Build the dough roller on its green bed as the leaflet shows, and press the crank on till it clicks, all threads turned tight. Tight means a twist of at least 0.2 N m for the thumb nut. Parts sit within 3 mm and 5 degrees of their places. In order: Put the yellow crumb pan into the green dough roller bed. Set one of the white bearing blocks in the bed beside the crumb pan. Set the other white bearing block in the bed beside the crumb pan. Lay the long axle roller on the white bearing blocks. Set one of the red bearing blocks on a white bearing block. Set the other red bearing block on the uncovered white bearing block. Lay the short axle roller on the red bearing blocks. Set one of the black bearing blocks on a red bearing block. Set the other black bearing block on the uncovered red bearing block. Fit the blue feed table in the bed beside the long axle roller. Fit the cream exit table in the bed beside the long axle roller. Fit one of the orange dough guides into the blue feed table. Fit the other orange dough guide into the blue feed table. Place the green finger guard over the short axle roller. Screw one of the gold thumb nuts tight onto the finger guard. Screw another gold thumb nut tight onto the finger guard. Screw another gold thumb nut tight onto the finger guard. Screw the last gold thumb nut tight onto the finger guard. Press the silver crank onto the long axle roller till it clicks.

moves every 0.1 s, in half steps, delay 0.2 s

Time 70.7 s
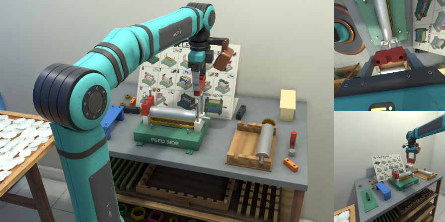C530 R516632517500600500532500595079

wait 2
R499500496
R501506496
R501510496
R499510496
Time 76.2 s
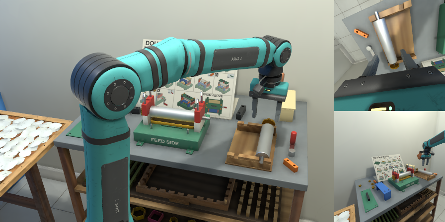C530 R570657491499600500406499535061

R497506499
hold
hold
hold
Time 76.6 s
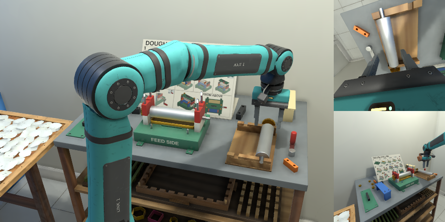C530 R570659491500600499406500534061

R497508497502500499500
R495524498
R495548498
R497566499
R497568499
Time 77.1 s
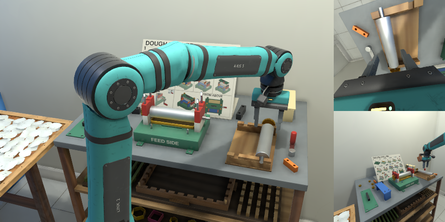C530 R570662491500600500406500534061

R497560499
R497542499
R499526498
R499512498
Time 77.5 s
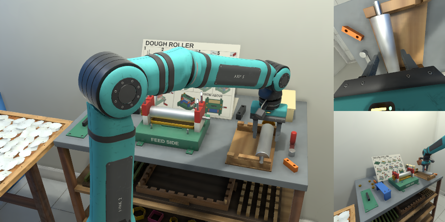C530 R570676491500600500406500534061

hold
hold
R497496499502500499472
hold
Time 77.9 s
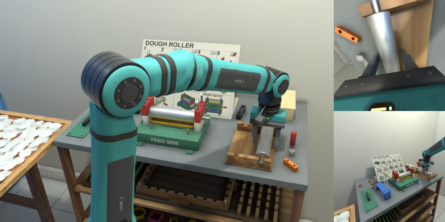C530 R570678491500600500406500534061

hold
R499496498500500500500
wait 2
R499480498
R497462499
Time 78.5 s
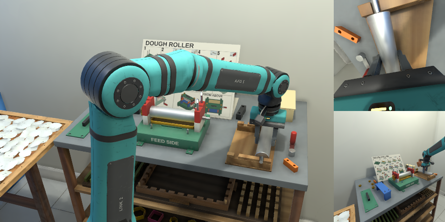C530 R570678491500600501406500534043

R496430499500498500500
R488406502500492500500
R473382514500478500500
R453378529500466500500
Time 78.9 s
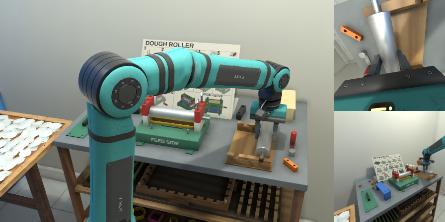C530 R569668491500600500405500532043

R434384538502454499500
R421396543502448500500
R416408545502444500500
R412416545500442500500
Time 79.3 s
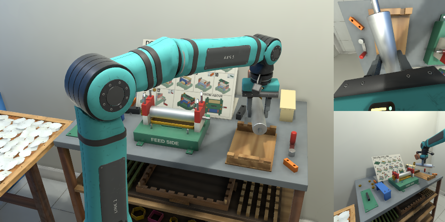C530 R559648498500600500400500506043

R410424545500440500500
R406428544500440500500
R402434543502438500500
R400440544502438501500
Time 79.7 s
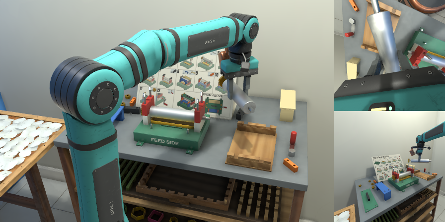C530 R542634506500600500405500468043

R397448543500438500500
R393452544500438500500
R388462542499440502500
R383470540501442501500
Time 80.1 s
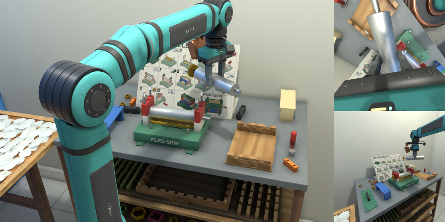C530 R524625515501600500426500433043

R378486539501446501500
R378502535501450502500
R398528529501460502500
R423544520501470502500
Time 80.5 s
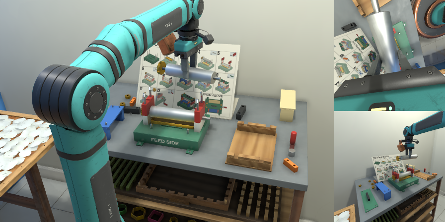C530 R499624523501600500457500410043

R456544509500482500500
R479532502
R494516500
R497502499
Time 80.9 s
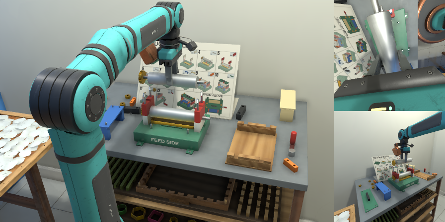C530 R492632525501600500467500406043

hold
hold
R499510498501498502500
R499530498
R499560498
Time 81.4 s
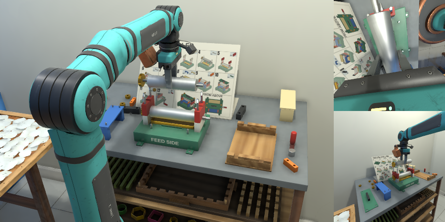C530 R492633525501600500467500406043

R497574499
R497572497501498502500
R497556497
R499534496
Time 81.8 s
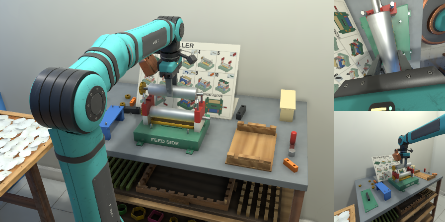C530 R492646525500600500467500405043

R499518498
R499504498
hold
hold
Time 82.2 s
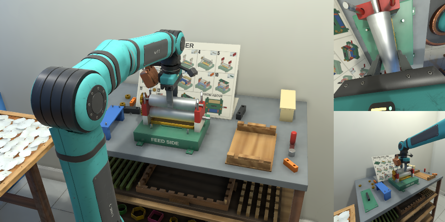C530 R492654525499600500468500405043

R499500498500500500510
R499500498500500500509
hold
hold
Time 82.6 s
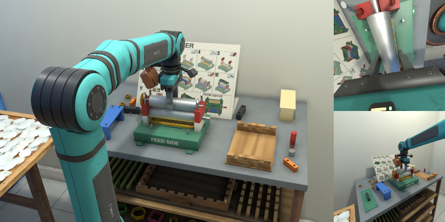C530 R492654525499600500468500405052

R497490499
R499476498
R494450502500504500500
R488422508501512502500
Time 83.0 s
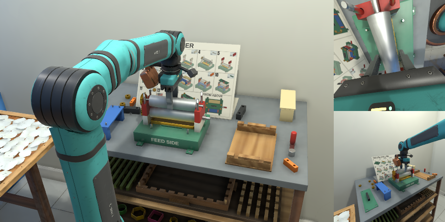C530 R492652525499600500468500405052

R470412523501524504500
R449418540504538505500
R431440557505548507540
R419462565506554508540
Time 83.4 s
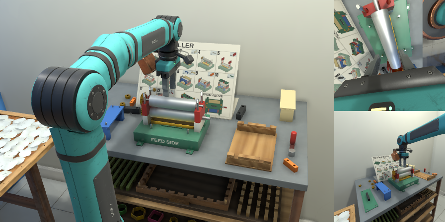C530 R485636530497600502452500413052

R417488564505558509536
R416508562509560508500
R420528558510562508500
R423540555510562507500
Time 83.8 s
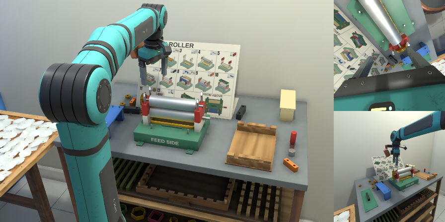C530 R472634541494600506426500433096

R429552549511564506500
R433560546511564504500
R437566546512562503500
R442574546511560504500
